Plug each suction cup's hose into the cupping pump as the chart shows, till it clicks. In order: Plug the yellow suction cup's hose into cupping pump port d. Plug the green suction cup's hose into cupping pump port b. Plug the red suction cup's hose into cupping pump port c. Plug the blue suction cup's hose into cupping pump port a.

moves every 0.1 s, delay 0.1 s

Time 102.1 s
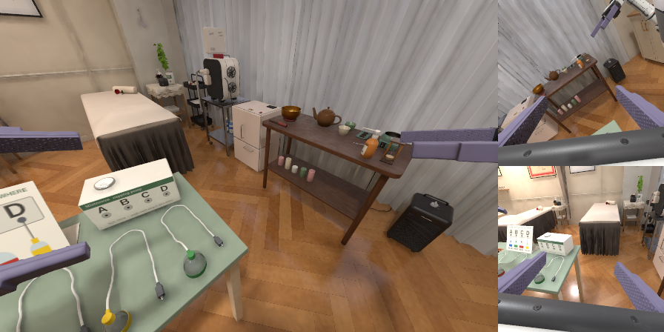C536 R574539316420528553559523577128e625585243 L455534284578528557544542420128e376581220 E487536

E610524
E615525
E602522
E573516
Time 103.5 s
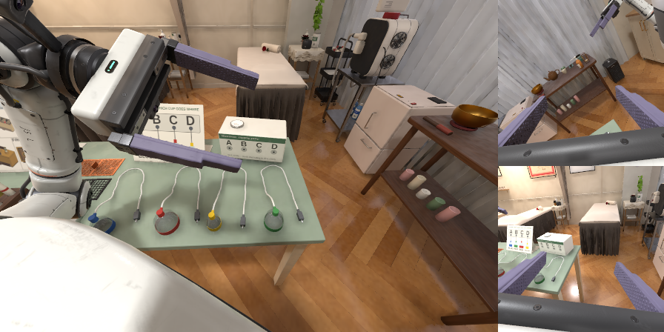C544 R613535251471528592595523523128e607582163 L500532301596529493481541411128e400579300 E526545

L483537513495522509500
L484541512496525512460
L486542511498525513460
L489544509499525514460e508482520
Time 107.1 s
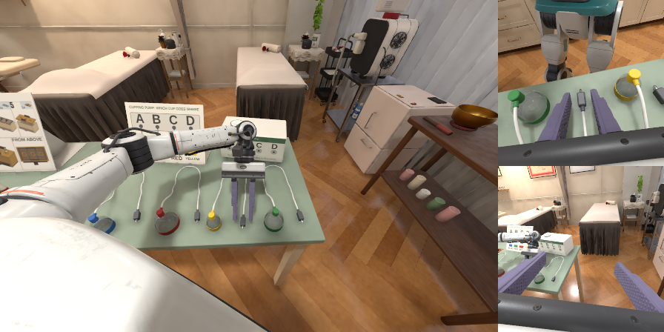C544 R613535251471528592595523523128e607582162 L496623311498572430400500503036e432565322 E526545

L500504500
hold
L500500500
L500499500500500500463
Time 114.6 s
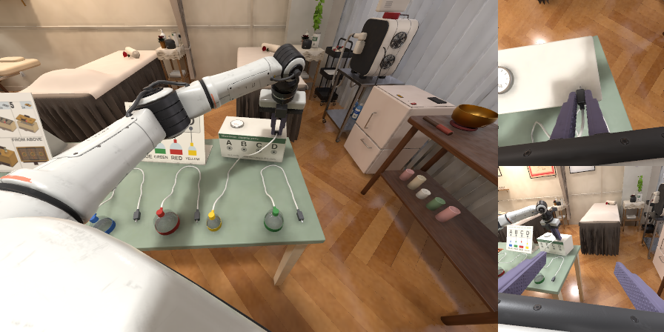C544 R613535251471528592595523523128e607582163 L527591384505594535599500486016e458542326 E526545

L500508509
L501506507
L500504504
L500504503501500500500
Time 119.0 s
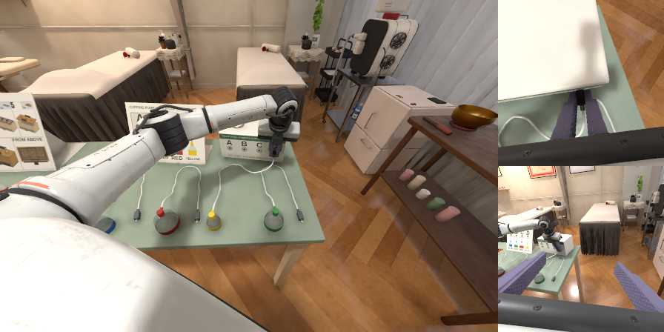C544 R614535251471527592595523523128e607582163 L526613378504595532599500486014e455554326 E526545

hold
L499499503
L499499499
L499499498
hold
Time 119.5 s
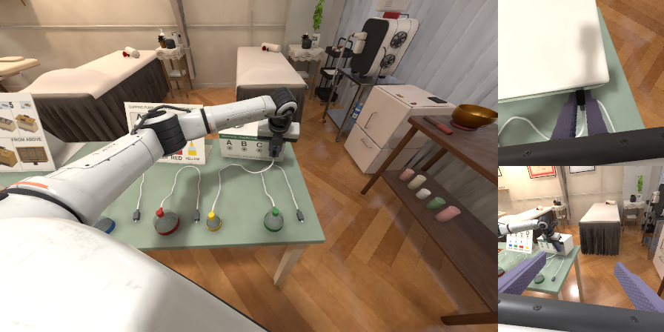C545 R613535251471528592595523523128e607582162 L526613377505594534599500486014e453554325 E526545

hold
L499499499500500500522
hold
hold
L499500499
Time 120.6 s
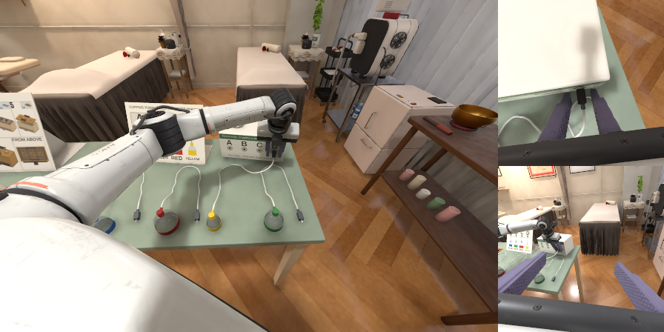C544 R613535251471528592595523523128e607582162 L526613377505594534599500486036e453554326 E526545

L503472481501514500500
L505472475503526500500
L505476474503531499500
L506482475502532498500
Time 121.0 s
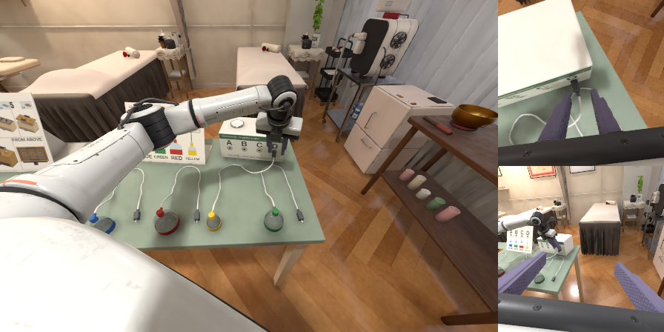C544 R613535251471528592594523523128e607582162 L527602369513593535594500465036e446550327 E526545

L507487477502532498500
L507490477502532498500
L508491478502532497500
L508492478501532497500
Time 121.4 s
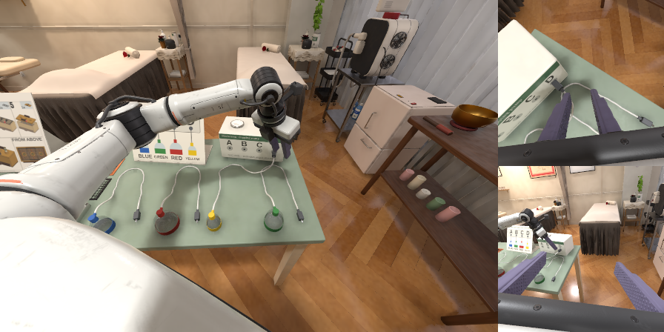C544 R613535251471528592594523523128e607582162 L529595358531591528566500425036e436549326 E526545

L507495478501532497500
L507496478501532497500
L507497478500532497500
L507497479500532496500
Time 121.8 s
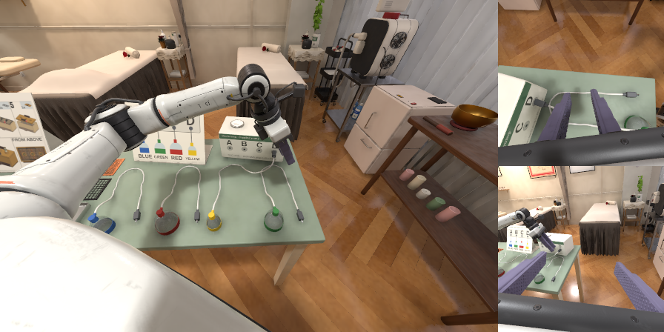C544 R614535251471528592595523523128e607582162 L533593348545589511522500402036e431550325 E526545

L507499478500532496500
L507500478499532497500
L507502478499533497500
L507503479499532497500
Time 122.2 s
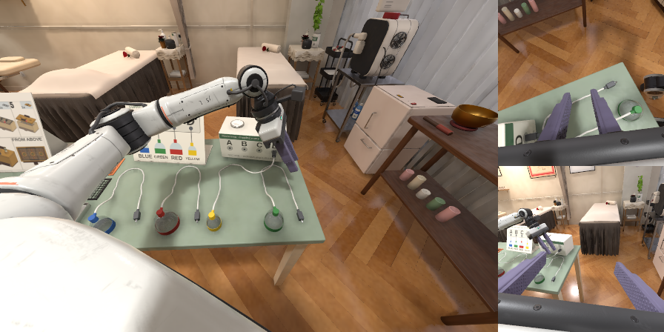C544 R614535251471528592595523523128e607582162 L536592339549586486473500404036e434553326 E526545

L507504478498532497500
L507506478498532497500
L507508479498532498500
L507510479497532498500
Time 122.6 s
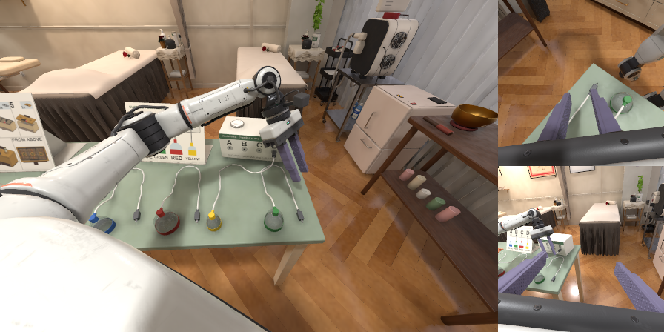C544 R613535251471528592595523523128e607582162 L539594329540583461431500428036e445555326 E526545

L506514479497532498500
L505519480498531499500
L505522484498526499500
L504523489498520499500
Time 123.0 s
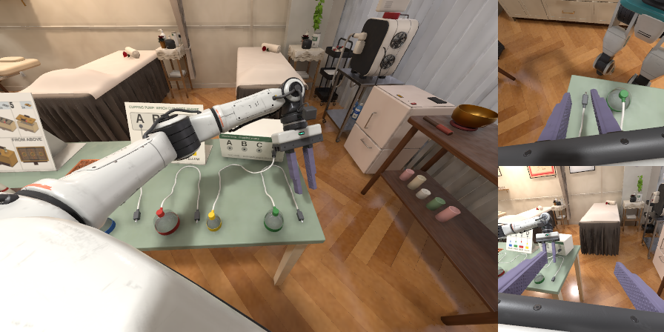C544 R613535251471528592595523523128e607582162 L542600320518580443405500469036e463555323 E526545

L501521494500511500500
L501517497
L500510499
hold
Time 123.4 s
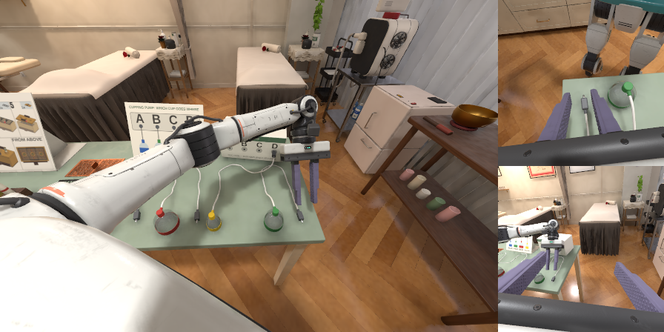C544 R613535251471528592595523523128e607582162 L543609316507579439401500488036e473557320 E526545

hold
hold
L500510500500500500500
L499520499500501500500
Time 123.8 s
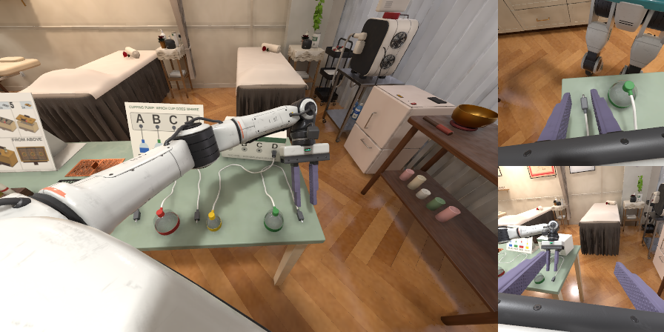C544 R613535251471528592595523523128e607582162 L543610316508579439401500488036e472557320 E526545

L498526499
L498526500500501500500
L499522500
L500517500
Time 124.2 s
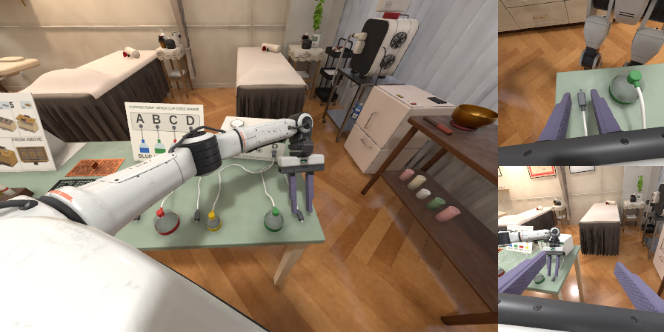C544 R614535251471528592595523523128e607582162 L542621316507579439401500489036e474561318 E526545

L500511500
L500507500
L500504500
hold
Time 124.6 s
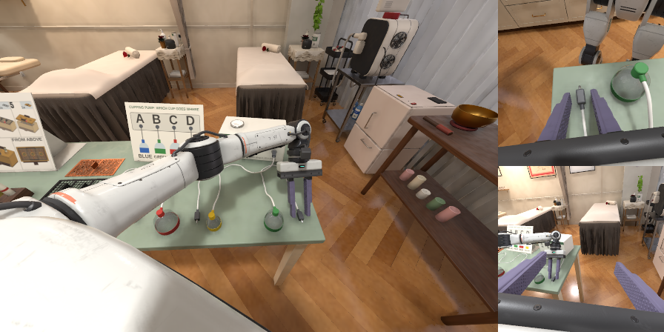C544 R613535251471528592595523523128e607582162 L542626316507579439401500489036e475564317 E526545

hold
L500500500500500500463
hold
hold
hold
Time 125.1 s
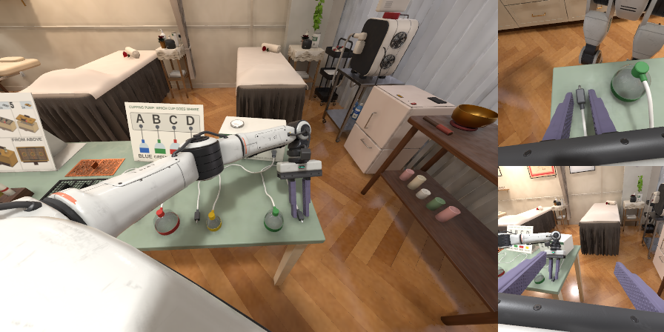C544 R613535251471528592595523523128e607582162 L542626316507579439401500489018e475564317 E526545

hold
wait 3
L499487501500497500500
L497473503500493500500
L492463510500483500500
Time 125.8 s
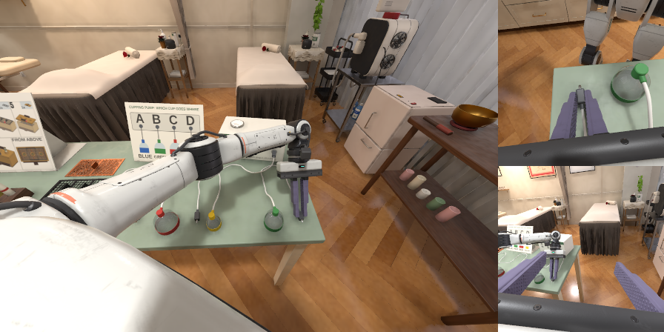C544 R613535251471528592595523523128e607582162 L542624316508579439401500487015e473563318 E526545

L487458515499472500500
L482463518499466499500
L480472519499465499500
L479480520498466500500
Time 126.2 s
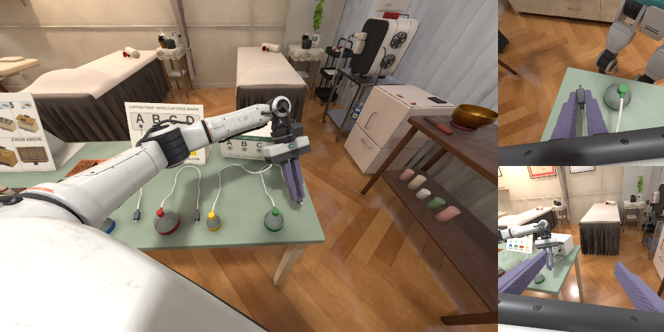C544 R614535251471528592594523523128e607582162 L536607322530580447413501451015e450561324 E526545

L479486521499466500500
L479490521499466500500
L478492521499466500500
L478495521500465500500
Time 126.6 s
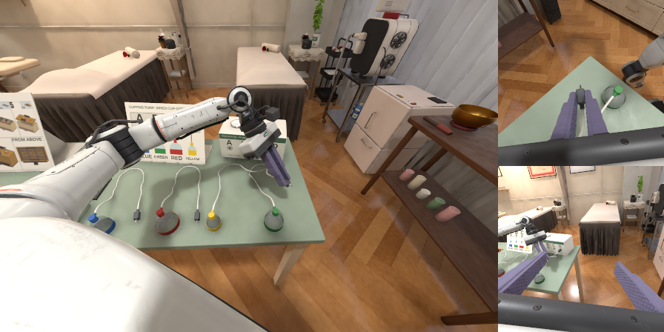C544 R614535251471528592594523523128e607582162 L527600331553579469449500414015e424560322 E526545

L478497521500465500500
L477499521499466499500
L477501521499466500500
L478503521500466500500
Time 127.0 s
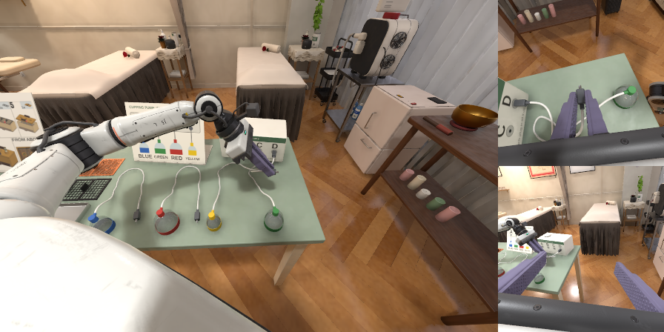C544 R614535251471528592594523523128e607582162 L517599341562579500500500400015e406557315 E526545

L478504521500465500500
L478505521500465500500
L478507522500465500500
L479509523500465500500
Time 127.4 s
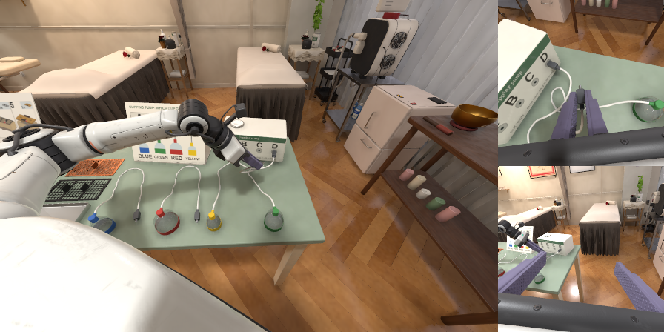C544 R613535251471528592595523523128e607582163 L508600349555579528545500411015e399556311 E526545

L480511525500465500500e513508507
L480513527500465501500e521509511
L482514528500466500500
L487515527500470500500
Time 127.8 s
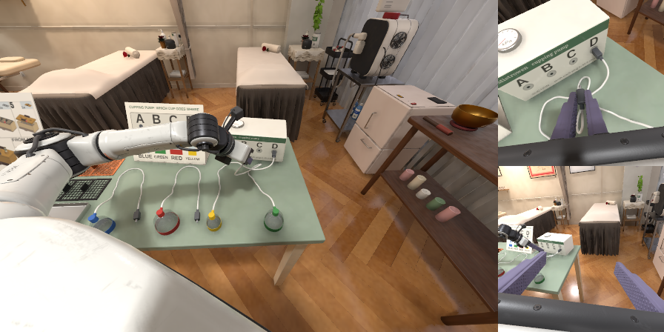C544 R613535251471528592595523523128e607582163 L498605361530579554588500452015e404559313 E526545

L492514525500477500500
L496511521500487500500
L499508517500495501500
L500505510
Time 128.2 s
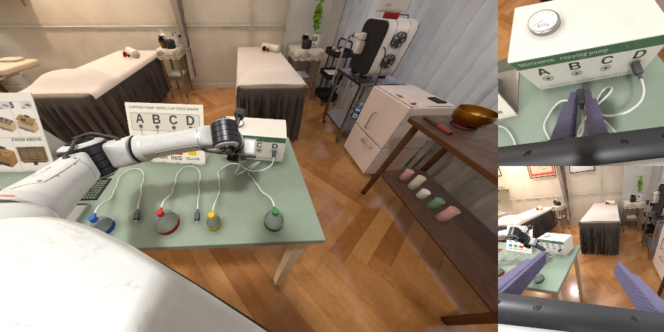C544 R613535251471528592595523523128e607582162 L494611372510579561599500484015e414565317 E526545

hold
hold
L500500499500500499500
hold
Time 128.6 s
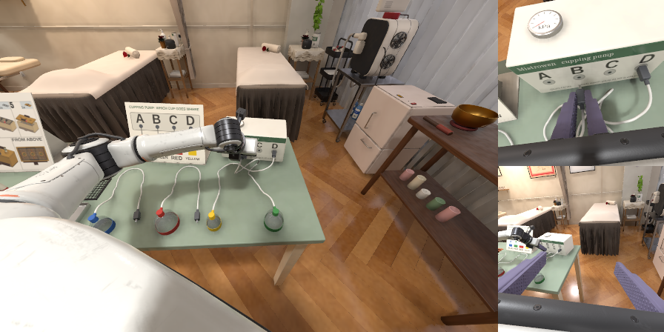C544 R613535251471528592595523523128e607582162 L494612375509579561599500485015e415565317 E526545

hold
L502499504500499500500
L503498508500498500500
L503498509
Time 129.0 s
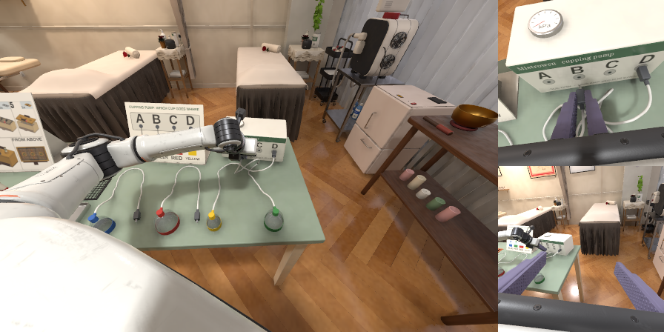C544 R614535251471528592595523523128e607582163 L494612375509579561599500486015e415565317 E526545

L501500508
L501500507
L501500507
L501500507
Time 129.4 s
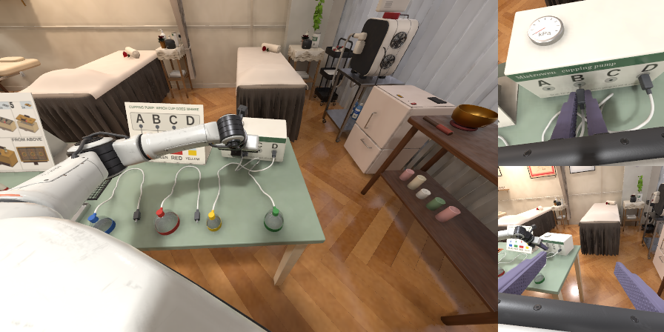C544 R613535251471528592595523523128e607582162 L495612379508579561599500487015e417565318 E526545

L502499509
L502499510
L502499512
L502499513
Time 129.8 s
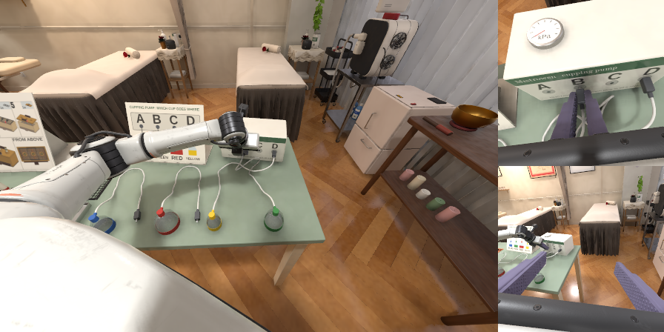C544 R614535251471528592595523523128e607582163 L495612380508580560599500487015e419565319 E526545

L502499513
hold
hold
hold
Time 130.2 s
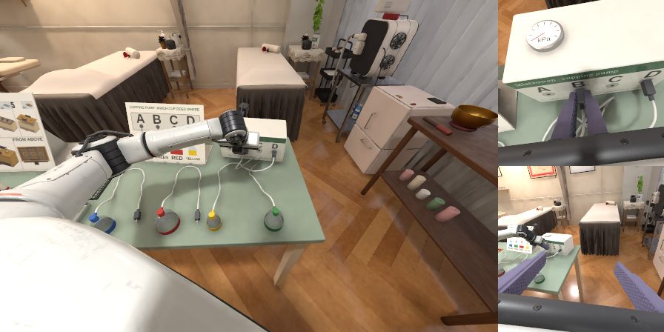C544 R614535251471527592595523523128e608582163 L495612382507580559599500487015e419565319 E526545

L501499504
L500499499
L500499498
L500499498501500500500
hold
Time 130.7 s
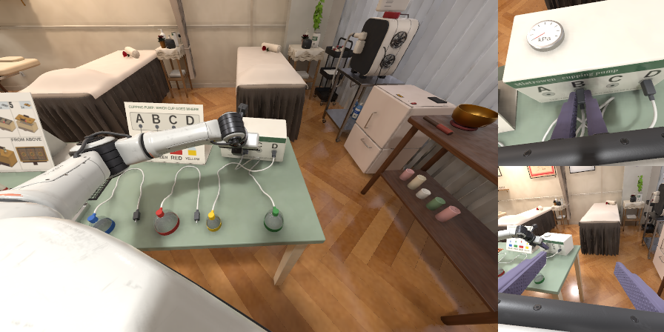C545 R613535251471528592595523523128e607582162 L495612381508579561599500487015e418565318 E526545

hold
L500499499500500500522
hold
hold
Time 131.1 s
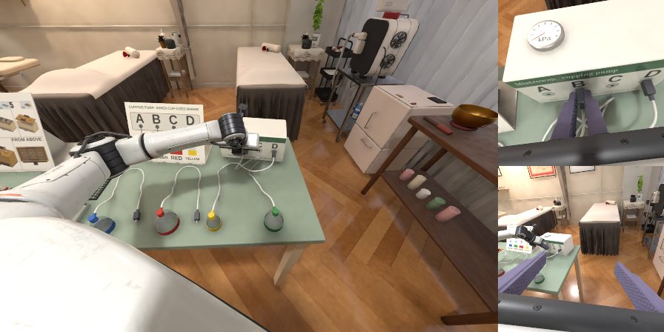C544 R613535251471528592595523523128e607582162 L495612381508579561599500487016e418565318 E526545

L500499499
hold
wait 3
L498489493500501500500
L496477486500504500500
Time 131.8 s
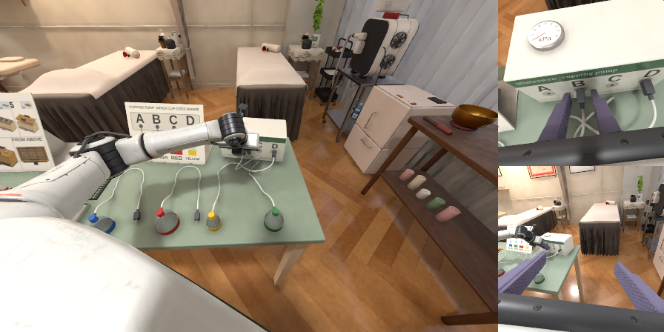C544 R613535251471528592595523523128e607582162 L495612381508579561599500487037e418565318 E526545

L491471479500516500500
L486473473501528500500
L484477470501534499500
L484483470500535500500
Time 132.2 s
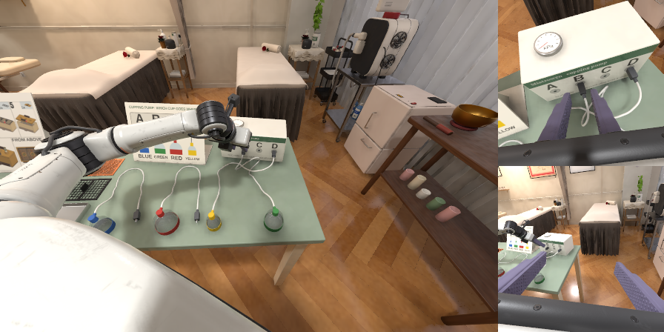C544 R613535251471528592594523523128e607582162 L491600372522578559594500465037e404559314 E526545

L485487472500535500500
L485490473500535499500
L484492474500535498500
L484493474500535498500
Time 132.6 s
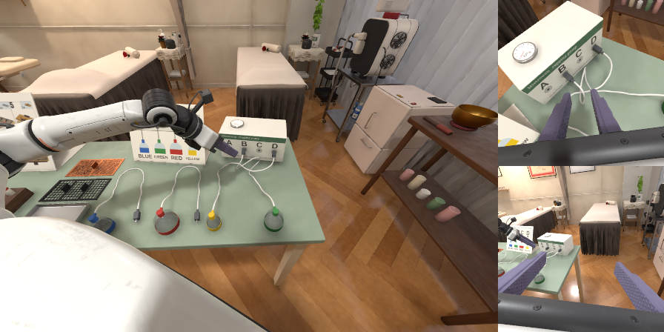C544 R613535251471528592594523523128e607582162 L484594359549578540563501422037e384547299 E526545

L485494475500535498500
L485496475500534498500
L484498475500534498500
L484499475500535498500
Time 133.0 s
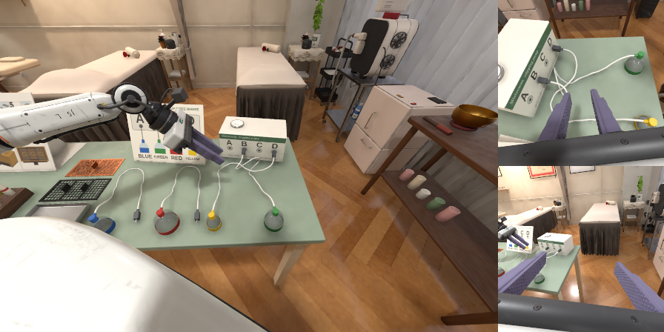C544 R614535251471528592594523523128e607582162 L477592348564576510515500401037e378541291 E526545

L485500474499535499500
L485503474499535499500
L485505474499535499500e514512518
L485506474499535500500e517510521
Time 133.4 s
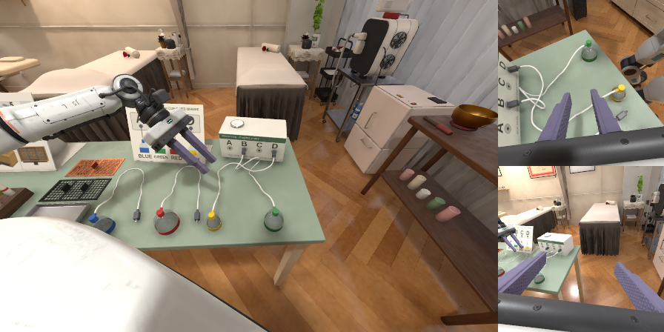C544 R613535251471528592595523523128e607582162 L471591336563574476463501407037e381544294 E526545

L485509475499535500500e518512520
L485512475499534500500
L485516475498534500500
L486519476499534500500
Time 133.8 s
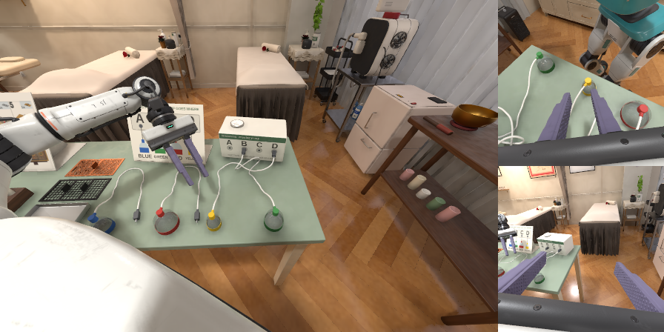C544 R613535251471528592595523523128e607582162 L464595325543573447421501438037e388549302 E526545

L489523481499529501500
L492524486499522501500
L495522492500512500500
L497518496
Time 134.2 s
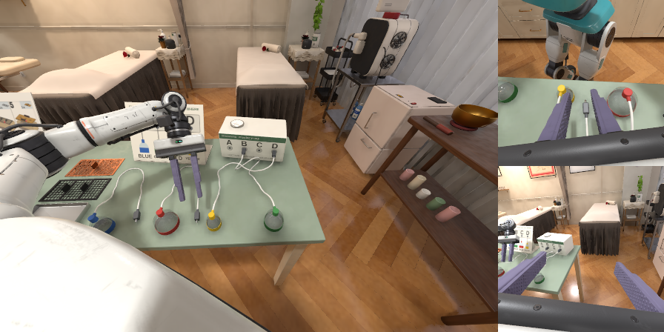C544 R613535251471528592595523523128e607582162 L459603317518572433403500474037e396555308 E526545

L499510498
L500504500
hold
hold
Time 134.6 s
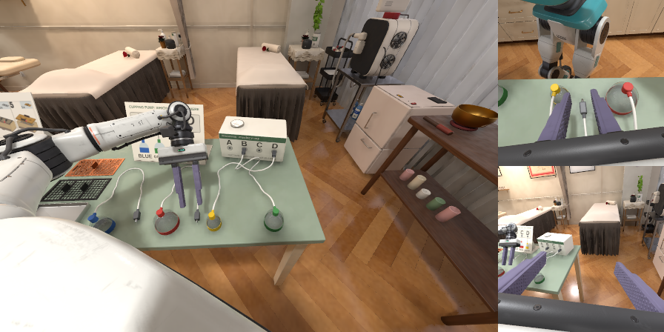C544 R613535251471528592595523523128e607582162 L458609315514572432402500481037e396557308 E526545

L501509501500500500489
L501520501500501500500
L501525500
L501526500500501500500
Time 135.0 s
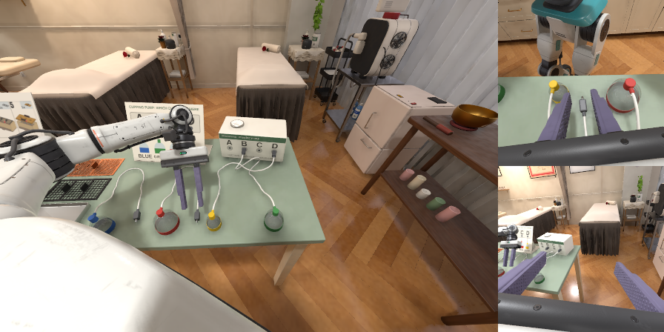C544 R613535251471528592595523523128e607582162 L458614316513572432402500481037e397558308 E526545

L501522501
L500517501
L500512500
L500508500
